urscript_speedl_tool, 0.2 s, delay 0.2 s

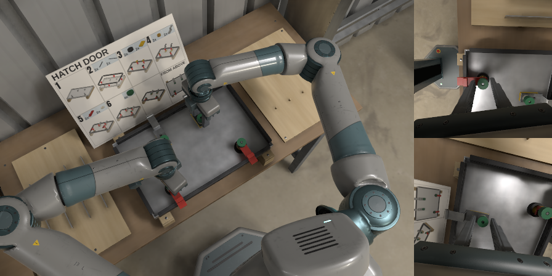R -19 1093 509, 0 100 0, 59 0 -81, 41. L -111 1077 280, 0 100 0, -67 0 74, 41. Base. Camera 1169, 0 93 37, 100 0 0

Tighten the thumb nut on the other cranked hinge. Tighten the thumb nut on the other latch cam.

speedl(in_tool([0.000, -0.001, 0.001, -0.01, -0.01, -2.05]), a=5) # right
rq_move(174) # right
speedl(in_tool([0.000, 0.003, 0.000, 0.01, 0.00, -2.07]), a=5) # left
rq_move(174) # left
set_base([0.000, 0.000, 0.00])
